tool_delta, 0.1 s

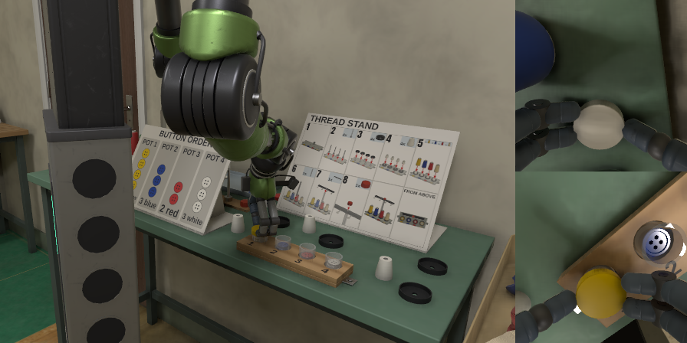R 20 392 882, 1 100 -4, 30 -4 -95, 35, tips 0 -28 129, 12 24 130, -12 24 130. L -183 428 1518, -4 100 -2, 84 4 54, 34, tips 0 26 128, 12 -25 130, -12 -26 130. Base. Camera 429, 1 27 96, 100 -3 0

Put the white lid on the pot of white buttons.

R499501502500500500508t500496500i500505500m500505500 L499499502500500500485t500496499i500503499m500504499 B500500500
